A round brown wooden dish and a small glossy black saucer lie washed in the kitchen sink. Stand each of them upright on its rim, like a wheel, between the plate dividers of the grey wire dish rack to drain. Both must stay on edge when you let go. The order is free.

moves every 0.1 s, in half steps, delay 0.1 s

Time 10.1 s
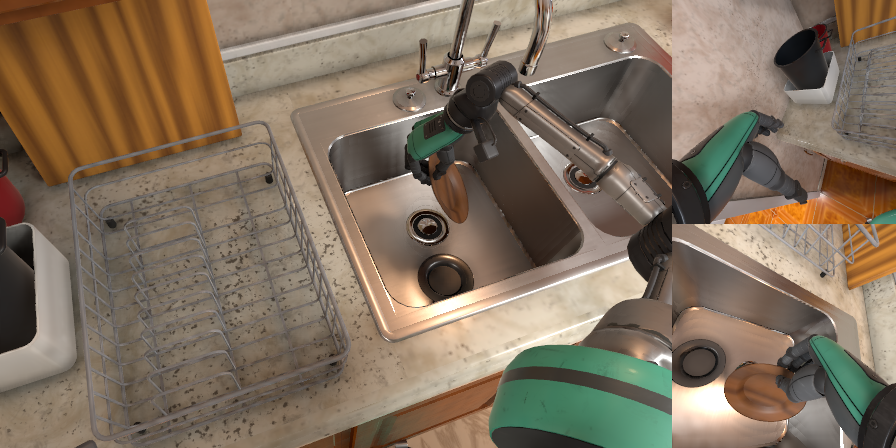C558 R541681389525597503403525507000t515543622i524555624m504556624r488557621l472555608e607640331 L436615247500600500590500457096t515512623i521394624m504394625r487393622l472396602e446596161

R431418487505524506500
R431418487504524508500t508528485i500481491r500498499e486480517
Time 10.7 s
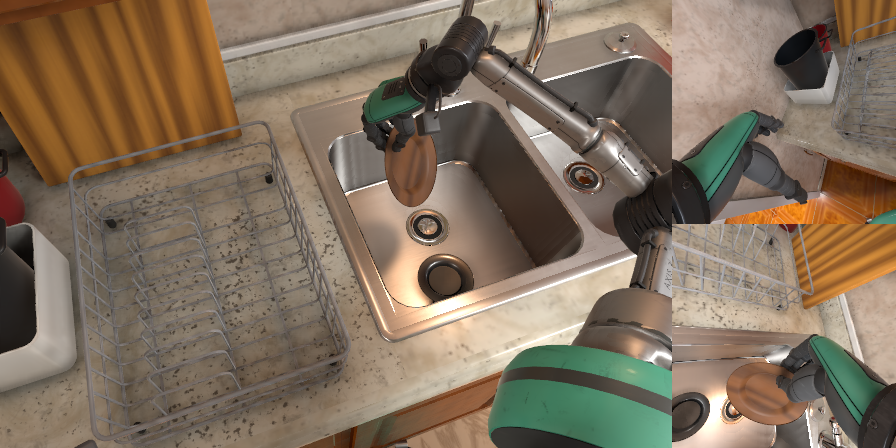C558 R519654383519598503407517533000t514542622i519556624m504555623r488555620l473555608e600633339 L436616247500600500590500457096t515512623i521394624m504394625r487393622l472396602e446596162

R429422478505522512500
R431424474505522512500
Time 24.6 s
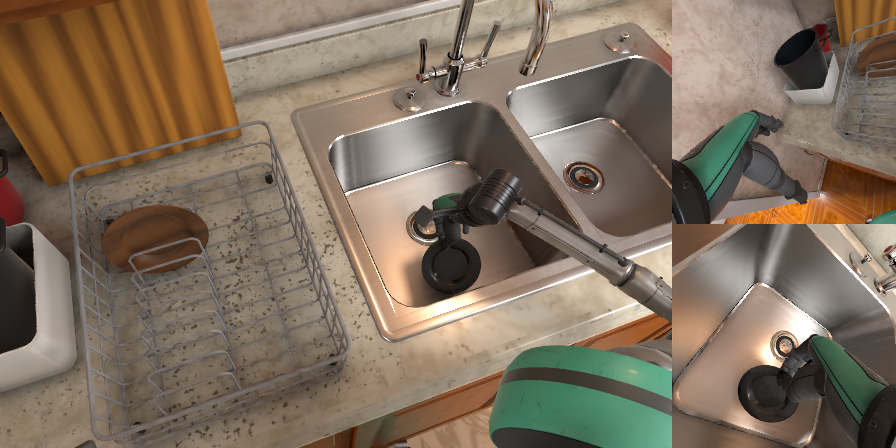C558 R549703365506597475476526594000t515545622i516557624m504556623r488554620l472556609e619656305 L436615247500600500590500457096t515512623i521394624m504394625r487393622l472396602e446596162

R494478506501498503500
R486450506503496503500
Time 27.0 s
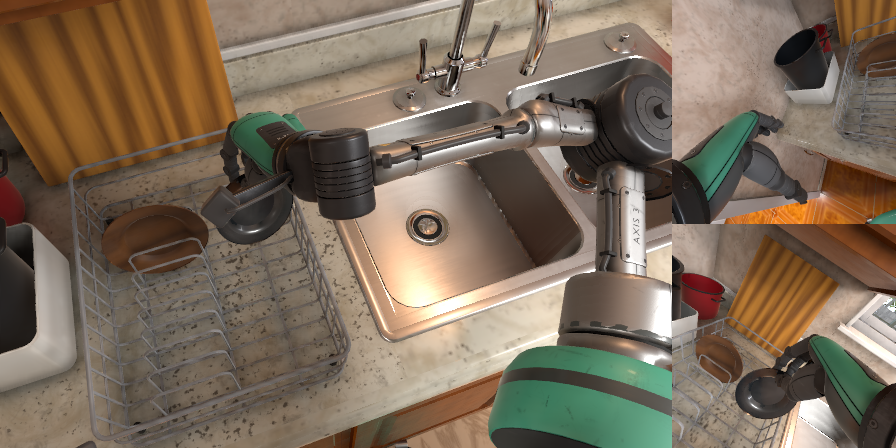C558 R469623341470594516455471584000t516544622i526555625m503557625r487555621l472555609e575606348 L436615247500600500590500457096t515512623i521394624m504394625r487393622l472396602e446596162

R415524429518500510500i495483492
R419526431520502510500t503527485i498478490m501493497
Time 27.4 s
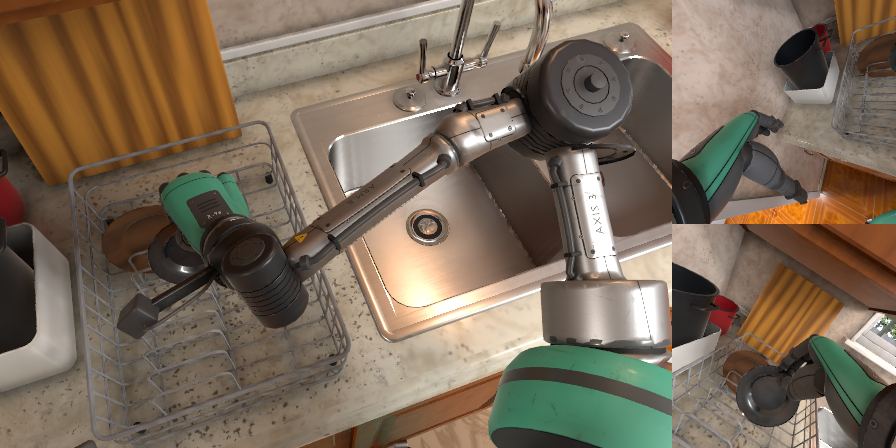C558 R451627326465589530458456580000t515546622i520559626m503557625r488553620l472555609e553592345 L436615247500600500590500457096t515512623i521394624m504394625r487393622l472396602e446596162

R456518461511502505500
R469514473507500504500e433482466
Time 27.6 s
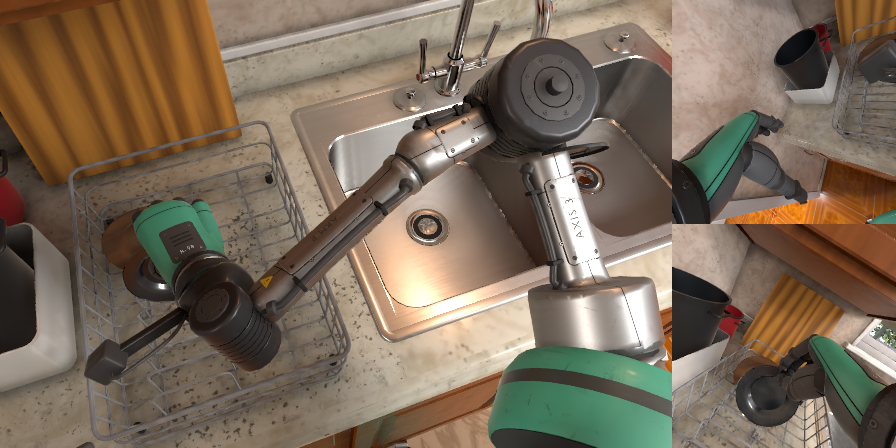C558 R445629320462586534460451578000t515545622i521558625m503557625r488554620l472555609e543588341 L436616247500600500590500457096t515512623i521394624m504394625r487393622l472396602e446596162

R483508488503500503500
Ri499477489r501497499
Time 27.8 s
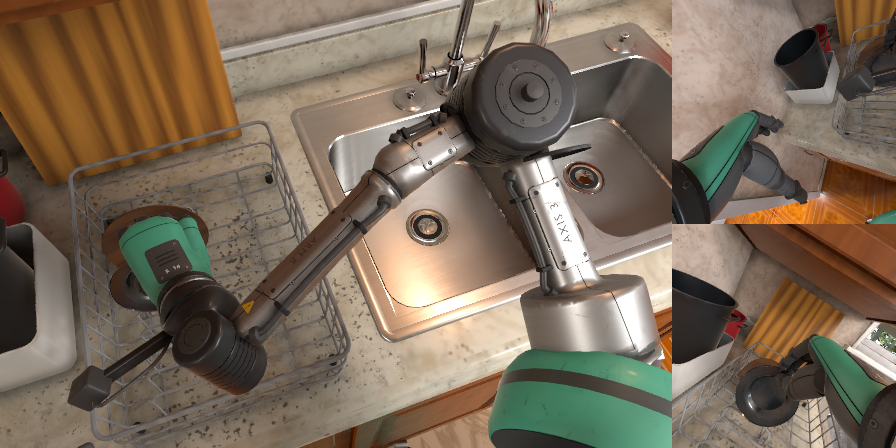C558 R442630317461585537461449576000t515545622i520558625m503557625r487554621l472555609e537587339 L436615247500600500590500457096t515512623i521394624m504394625r487393622l472396602e446596162

hold
hold
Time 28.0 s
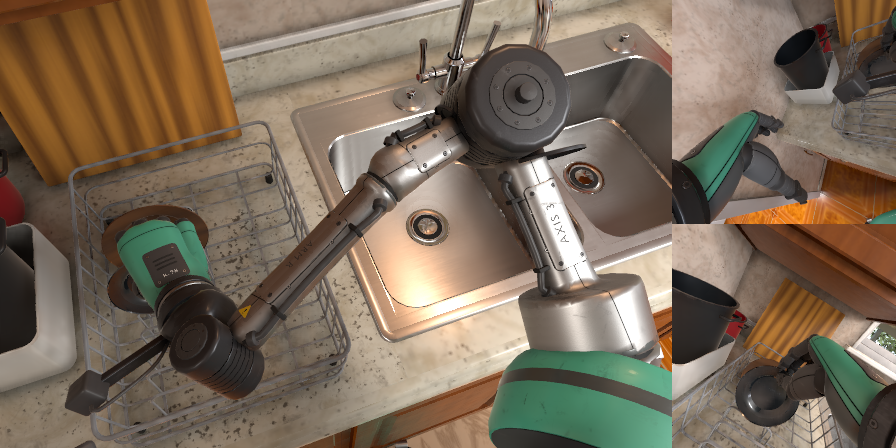C558 R442630317461585537461449576000t515545622i522558625m503557625r488554621l472555609e536587338 L436615247500600500590500457096t515512623i521394624m504394625r487393622l472396602e446596162

R499508502508502502500i497478490
R501516498513506504500
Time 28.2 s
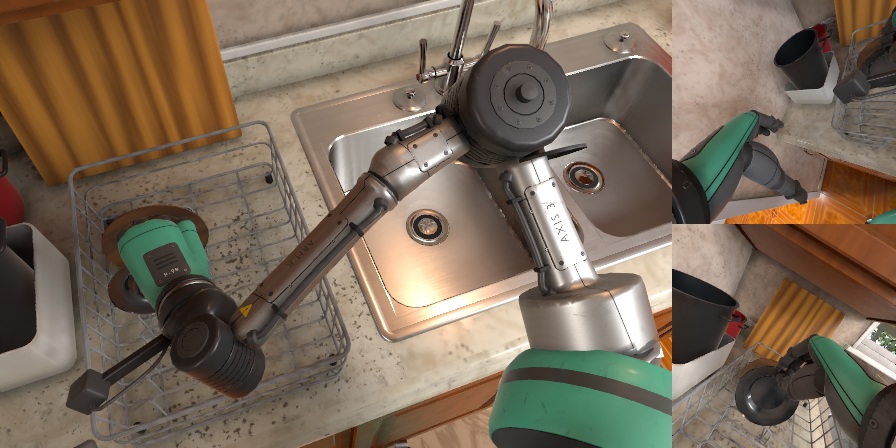C558 R442630317461584537461448576000t516545622i523558625m504557625r488554621l472555609e536587338 L436615247500600500590500457096t515512623i521394624m504394625r487393622l472396602e446596162

R501520496515508505500
R501522498513508504500
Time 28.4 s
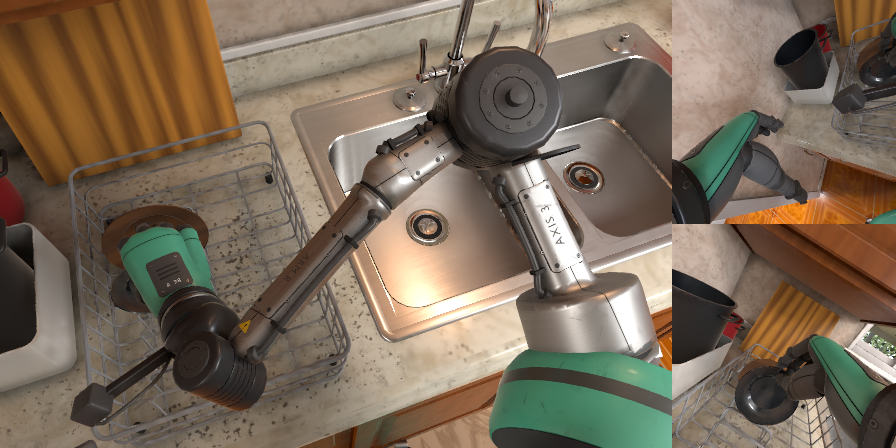C558 R443631317460581543464443574000t516545622i524557625m504557625r488554621l472555609e534587337 L436615247500600500590500457096t515512623i521394624m504394625r487393622l472396602e446596162

R502526501508506502500
R501534503
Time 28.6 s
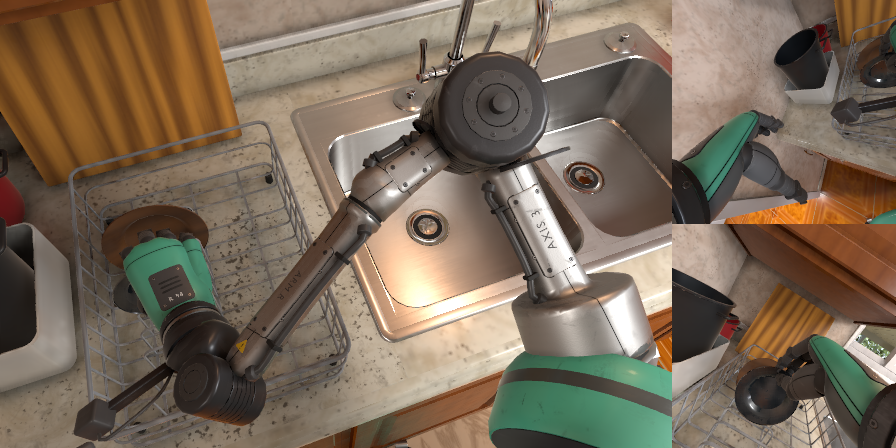C558 R443633316460579548467439572000t516545622i524557625m504557625r488554621l472555609e531587335 L436616247500600500590500457096t515512623i521394624m504394625r487393622l472396602e446596162

R500540500e466516489
R501546496500500500500e464528495
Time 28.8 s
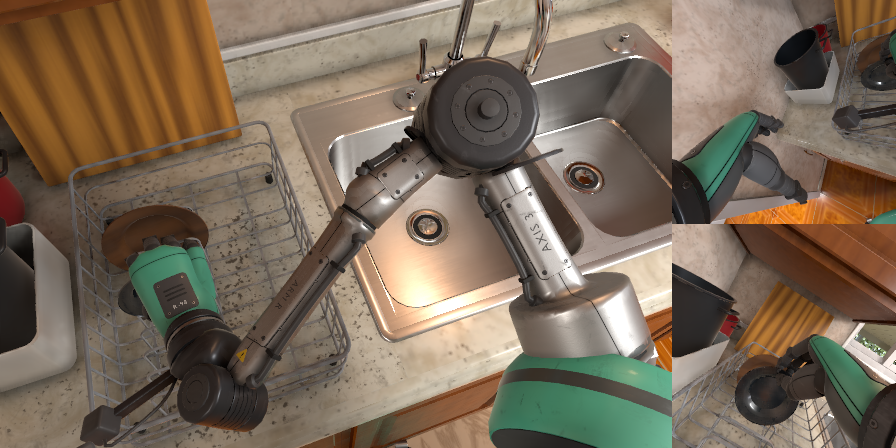C558 R443637316461578548467439572000t516545622i524557625m504557625r488554621l472555609e529587335 L436615247500600500590500457096t515512623i521394624m504394625r487393622l472396602e446596162

R502550494e460536494
R501552496e461536492
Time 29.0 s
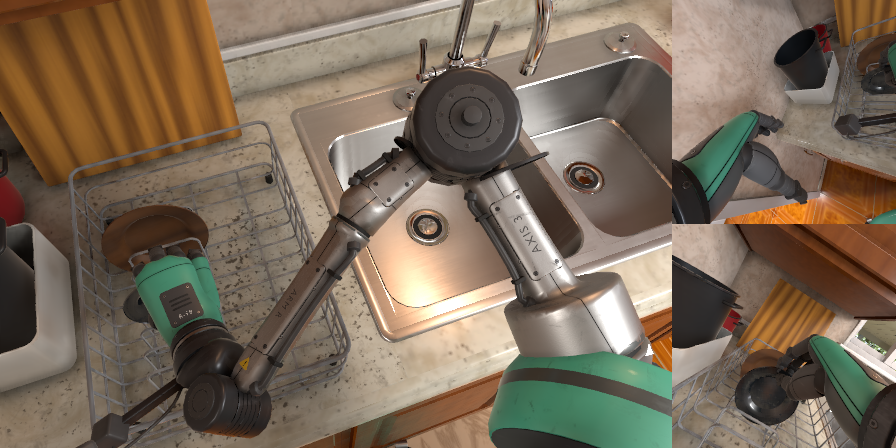C558 R443641315461578548467439572000t516545622i524557625m504557625r488554621l472555609e527591336 L436616247500600500590500457096t515512623i521394624m504394625r487393622l472396602e446596162

R501550498e464536493
R500544500e467534492
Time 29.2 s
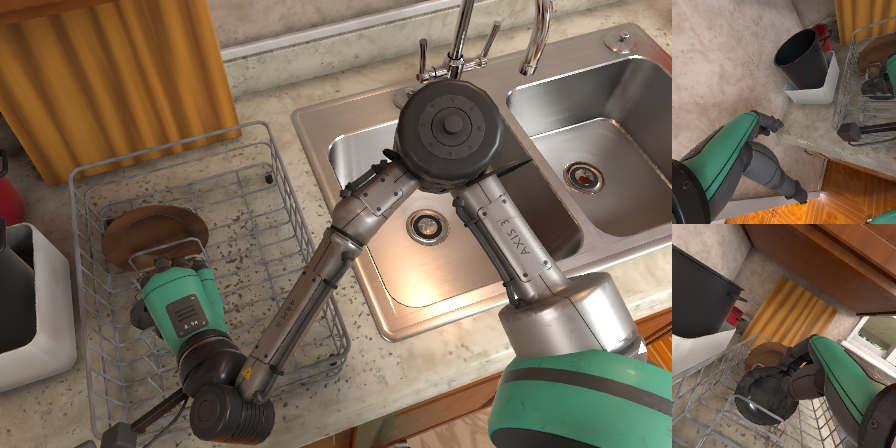C558 R444647314461578548467439572000t516545622i524557625m504557625r488554621l472555609e525596337 L436616247500600500590500457096t515512623i521394624m504394625r487393622l472396602e446596162

R500538500e469528490
R501528503e474520490
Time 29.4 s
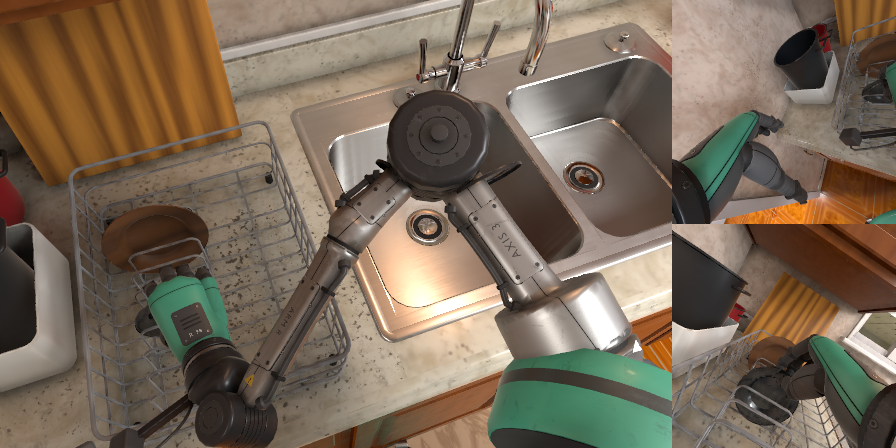C558 R444651314461578548467439572000t516545622i524557625m504557625r488554621l472555609e523600337 L436615247500600500590500457096t515512623i521394624m504394625r487393622l472396602e446596162

R501518503
R499508504
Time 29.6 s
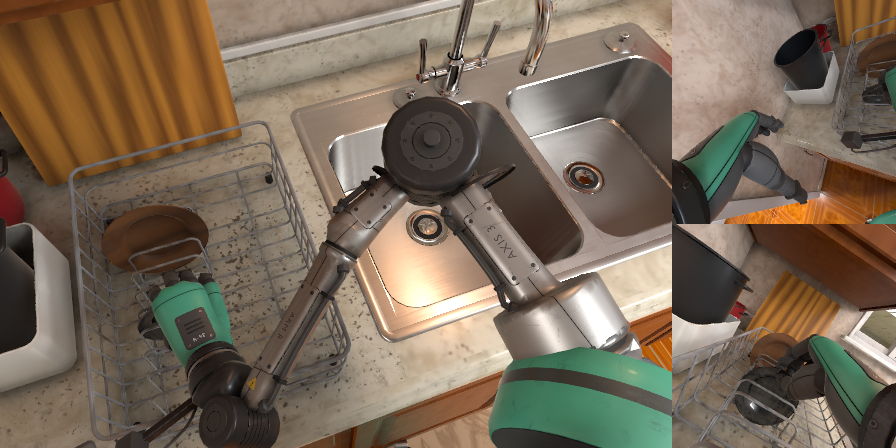C558 R444653314461578548467439572000t516545622i524557625m504557625r488554621l472555609e522603338 L436616247500600500590500457096t515512623i521394624m504394625r487393622l472396602e446596162

hold
Rt504528485i495478489r500496498
Rt503521489i496482492m501494497r500497499
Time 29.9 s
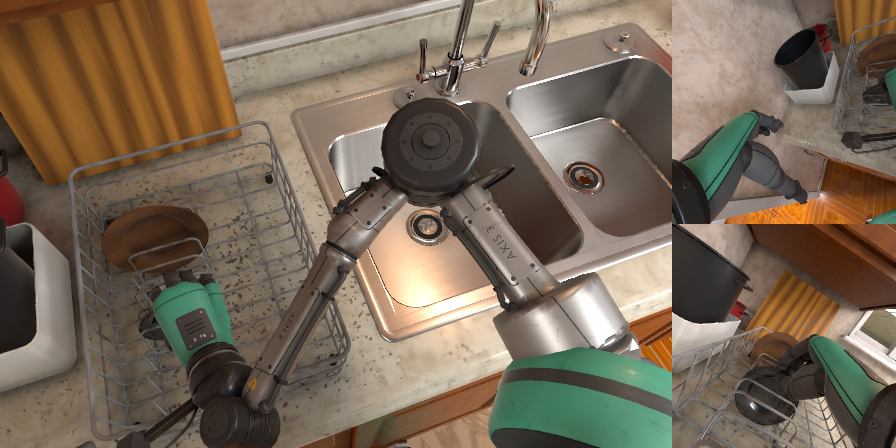C558 R444653314461578548467439572000t516545622i524557625m504557625r488554621l472555609e522603338 L436615247500600500590500457096t515512623i521394624m504394625r487393622l472396602e446596162

Rt501508497i498494498m500498499r500499500
Rt500499500i500501500m500501500r500501500l500501500
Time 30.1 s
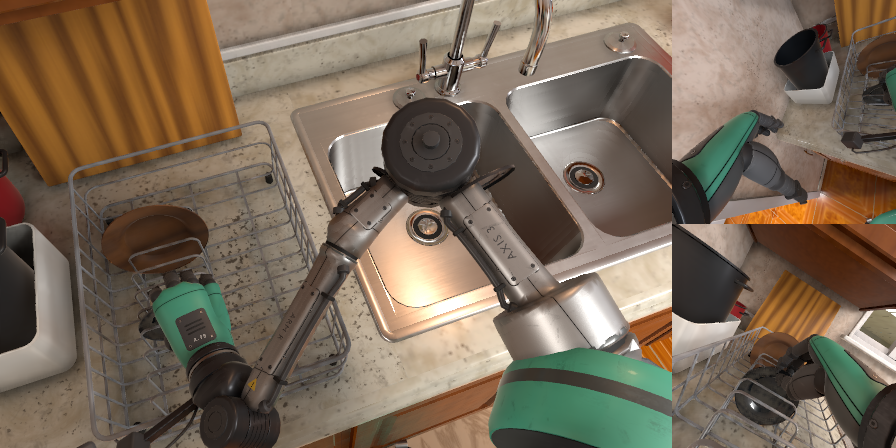C558 R444653314461578548467439572000t516545622i524557625m504557625r488554621l472555609e522603338 L436615247500600500590500457096t515512623i521394624m504394625r487393622l472396602e446596162

Ri500501500m500501500r500501500l500502500
Rt500498500i501501500m500502500r500502500l500503500
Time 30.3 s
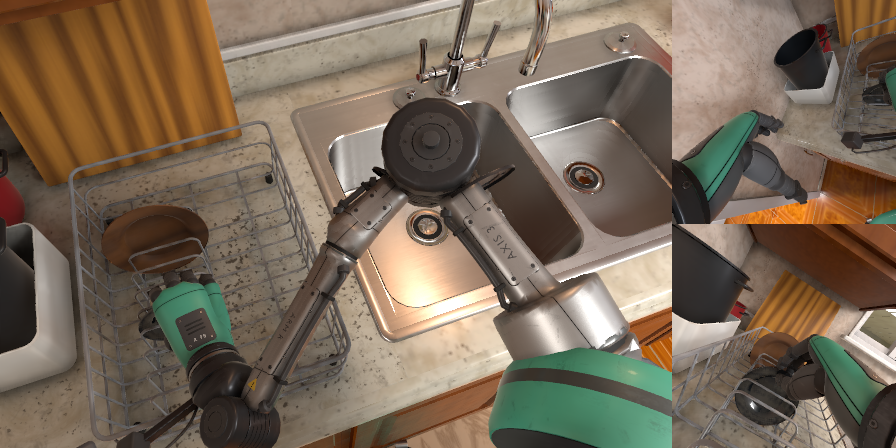C558 R444653314461578548467439572000t516544623i524559626m504558625r488555621l472555609e522603338 L436615247500600500590500457096t515512623i521394624m504394625r487393622l472396602e446596162

Rt500498500i501501500m500502500r500503500l500503500
Rt499492500i500505499m500506499r500507500l500507500
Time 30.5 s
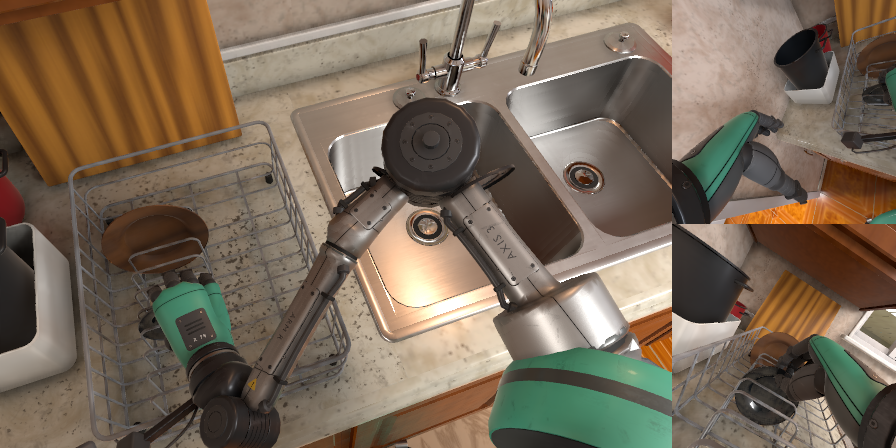C558 R444653314461578548467439572002t516543623i524560626m504559625r488556621l472557609e522603338 L436615247500600500590500457096t515512623i521394624m504394625r487393622l472396602e446596162

Rt499490501i498505499m500505500l500507500
Rt499491501i497503499m500502500r500505500l500506500
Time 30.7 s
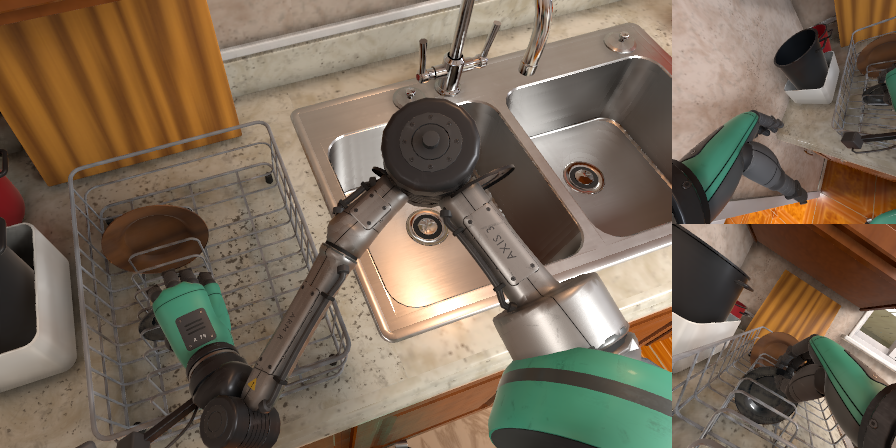C558 R444654314461578548467439572006t516541623i525561626m504561625r488559621l472559609e522603338 L436615247500600500590500457096t515512623i521394624m504394625r487393622l472396602e446596162

Rt500494501i497500500
Rt500494501i498502500m500502500r500504500l500505500
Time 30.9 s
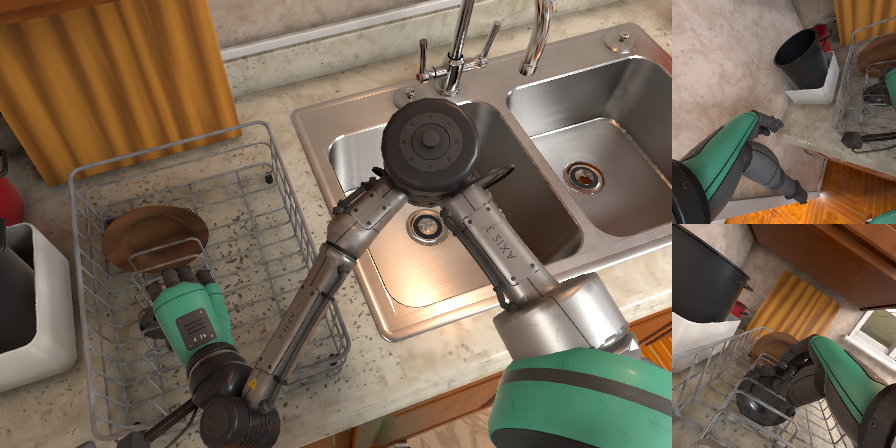C558 R444654314461578548467439572016t515534623i523564625m504564625r488563621l472564609e522603338 L436615247500600500590500457096t515512623i521394624m504394625r487393622l472396602e446596162

R498496506
R498484506t500496500i500503500m500504500r500504500e485474481
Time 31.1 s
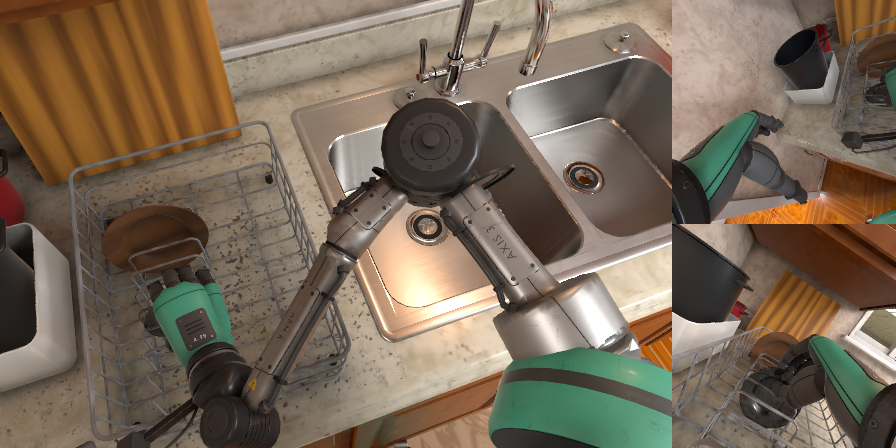C558 R444654314461578548467439572018t515531624i521564625m504564625r488564621l472566609e522603338 L436615247500600500590500457096t515512623i521394624m504394625r487393622l472396602e446596162

R496466507t500495500i500504500m500504500r500504500l501504500e490458478
R498452506t500497500l501503500e496450478
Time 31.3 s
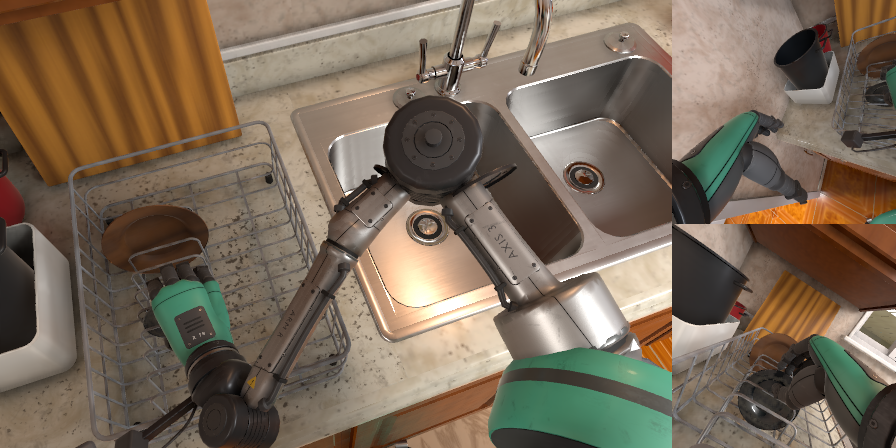C558 R444652314461578548467439572023t515528624i521566625m504566625r488567621l472569609e523602338 L436615247500600500590500457096t515512623i521394624m504394625r487393622l472396602e446596162

R506444506t500495500i500505500m500505500r500505500l500505500e507454485
R515436505i500503500m500503500r500503500l500503500
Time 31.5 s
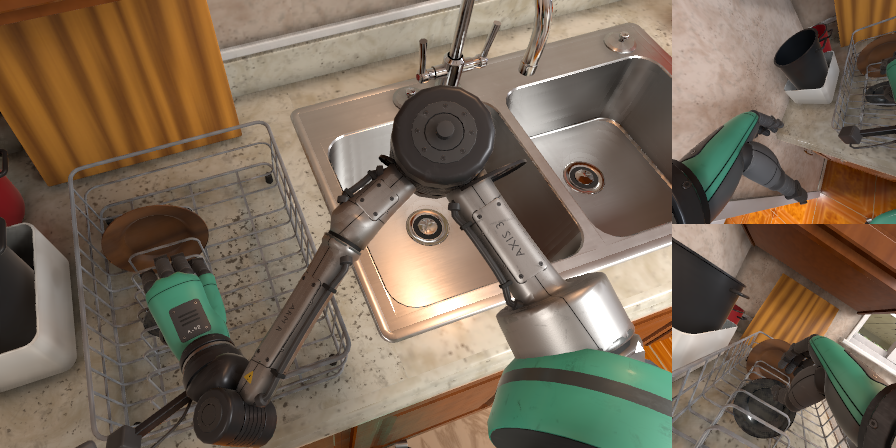C558 R444647314461578548467439572029t515525624i521569625m504569625r488569621l473571609e524597337 L436616247500600500590500457096t515512623i521394624m504394625r487393622l472396602e446596162

R536440507t500494500i500505500m500505500r500505500l500505500
R555450507t500497500i500502500m500503500r500502500l500503500
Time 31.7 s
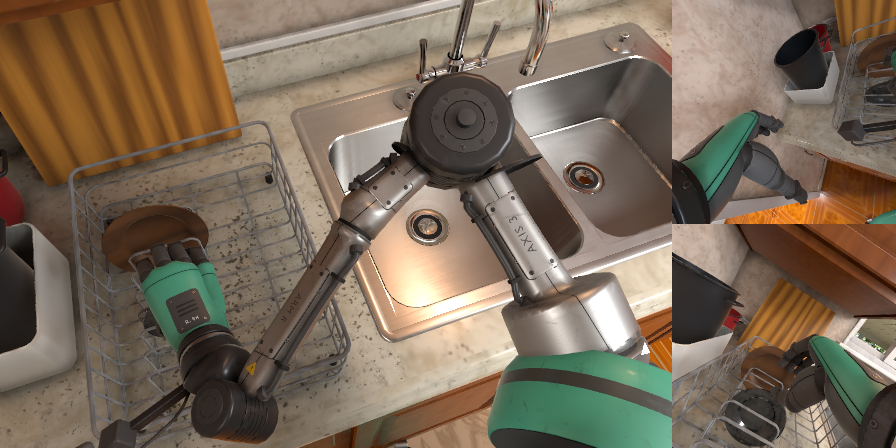C558 R445640314461578548467439572034t515523624i521571625m504571625r488572621l472574609e528594337 L436615247500600500590500457096t515512623i521394624m504394625r487393622l472396602e446596162

R568462509t500494500i500505500m500506500r500505500l500505500e541466502
R573474508t500497500i500503500m500503500r500503500l500503500e540464498
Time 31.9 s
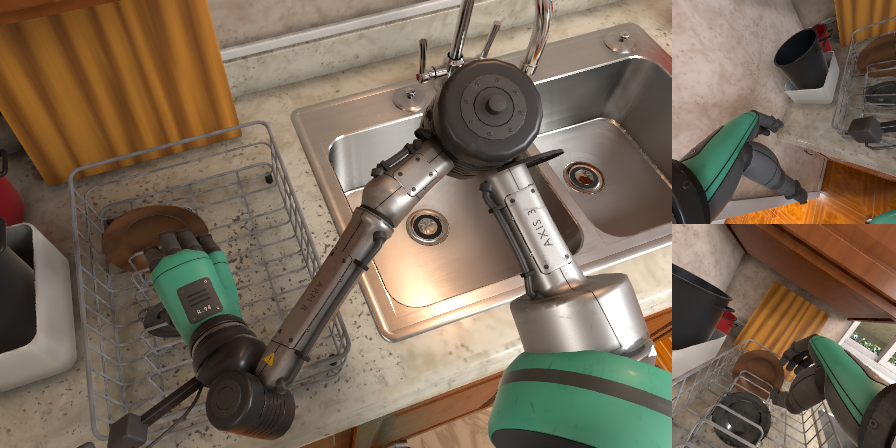C558 R451634314461578548467439572039t515520624i521574625m504574625r488574622l473576609e533592339 L436616247500600500590500457096t515512623i521394624m504394625r487393622l472396602e446596162

R565486508t500494500i500506500m500506500r500506500l500506500e529472494
R548494509l500504500
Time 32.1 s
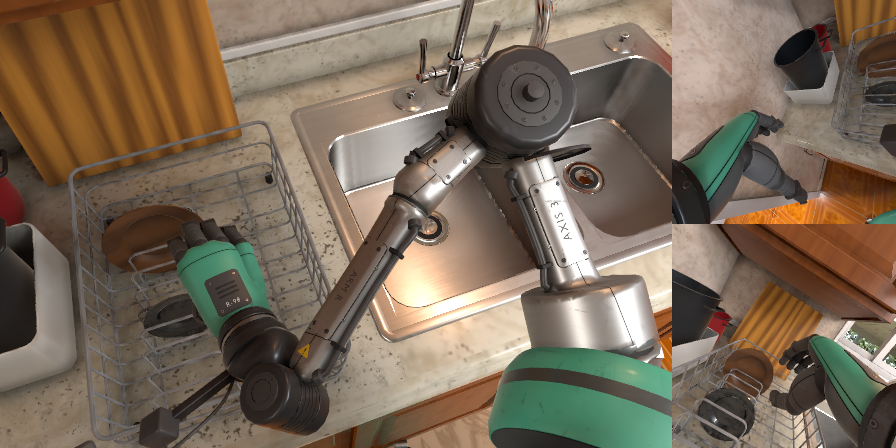C558 R459630315460578548467439572044t515518624i521576625m504577625r488577621l473579609e541589341 L436615247500600500590500457096t515512623i521394624m504394625r487393622l472396602e446596162

R523500507
hold
